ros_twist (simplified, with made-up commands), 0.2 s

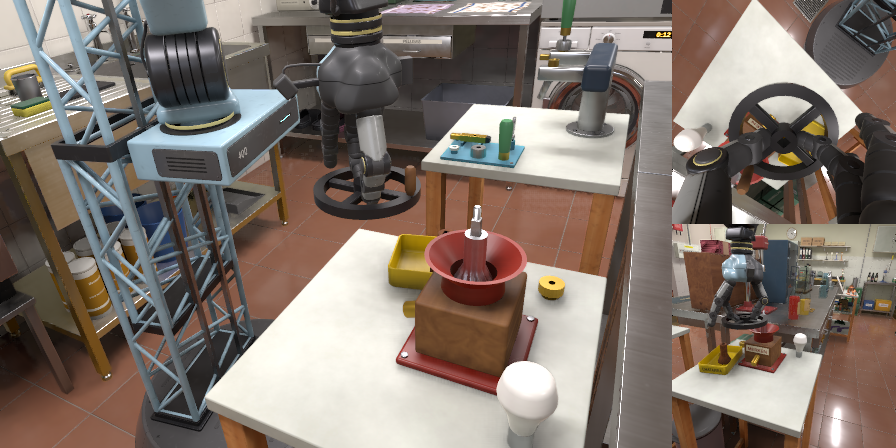R 472 -254 1071, 0 0 -100, -48 87 -1, 28, tips 0 -27 175, 30 98 175, 0 24 177, -30 96 176. Camera 647 -838 1357, -31 81 -50, 95 31 -8

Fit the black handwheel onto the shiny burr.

twist: {linear: {x: 0.216, y: -0.033, z: 0.092}, angular: {x: 0.00, y: 0.01, z: 0.17}}
gripper: {position: 0.013}
thumb: {thumb_x: 0.000, thumb_y: 0.000, thumb_z: 0.000}
index: {index_x: 0.000, index_y: -0.010, index_z: 0.003}
middle: {middle_x: 0.000, middle_y: 0.000, middle_z: 0.000}
ring: {ring_x: 0.000, ring_y: 0.000, ring_z: 0.000}
